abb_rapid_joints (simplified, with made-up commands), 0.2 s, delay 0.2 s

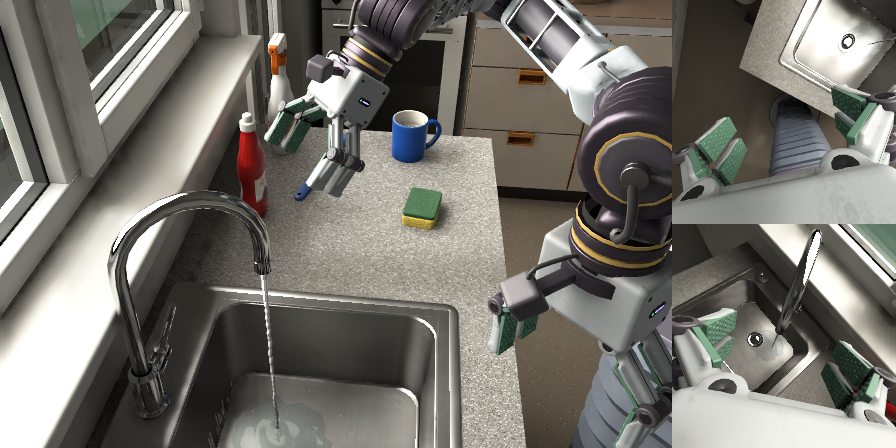R joints 58 113 -37 130 94 -68 36, 463 -476 525, 60 -8 -79, -16 -99 -2, 112. L joints 123 17 -95 85 121 -97 68, 507 -30 562, 0 0 -100, 0 -100 0, 112. Torso joints 409. Camera 880 133 1008, -49 -62 -62, -79 62 0
T_ROB_R: MoveAbsJ [58.0,113.5,-36.5,129.6,94.2,-67.8,35.9], v10, fine, tool0;
T_ROB_R: g_MoveTo 112.0;
T_ROB_L: MoveAbsJ [122.9,17.2,-95.3,85.1,120.8,-97.1,68.5], v10, fine, tool0;
T_ROB_L: g_MoveTo 112.0;
Set_torso [409.3];

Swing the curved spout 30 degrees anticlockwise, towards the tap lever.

Stop;
